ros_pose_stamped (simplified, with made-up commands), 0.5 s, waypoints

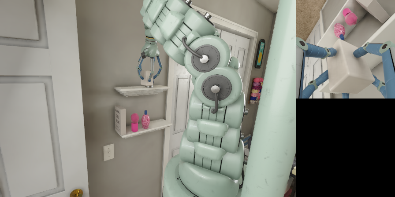R 299 -428 368, 17 -46 -87, 41 -77 48, 61, tips 0 -38 191, 32 -10 190, 24 33 191, -19 26 190, -30 -10 190. Camera 123 352 401, 21 -96 -20, -98 -22 3
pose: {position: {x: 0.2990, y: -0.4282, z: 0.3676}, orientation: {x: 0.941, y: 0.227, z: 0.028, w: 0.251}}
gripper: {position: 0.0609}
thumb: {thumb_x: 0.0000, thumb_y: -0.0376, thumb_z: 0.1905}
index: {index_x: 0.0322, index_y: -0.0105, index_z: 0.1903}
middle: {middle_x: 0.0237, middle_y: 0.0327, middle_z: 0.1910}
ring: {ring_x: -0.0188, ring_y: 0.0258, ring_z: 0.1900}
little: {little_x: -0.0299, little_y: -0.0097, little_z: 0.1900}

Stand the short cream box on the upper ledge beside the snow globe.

pose: {position: {x: 0.3086, y: -0.4233, z: 0.3734}, orientation: {x: 0.941, y: 0.228, z: 0.032, w: 0.246}}
gripper: {position: 0.0461}
thumb: {thumb_x: 0.0000, thumb_y: -0.0249, thumb_z: 0.1873}
index: {index_x: 0.0153, index_y: -0.0045, index_z: 0.1854}
middle: {middle_x: 0.0138, middle_y: 0.0137, middle_z: 0.1860}
ring: {ring_x: -0.0098, ring_y: 0.0178, ring_z: 0.1870}
little: {little_x: -0.0189, little_y: -0.0077, little_z: 0.1870}
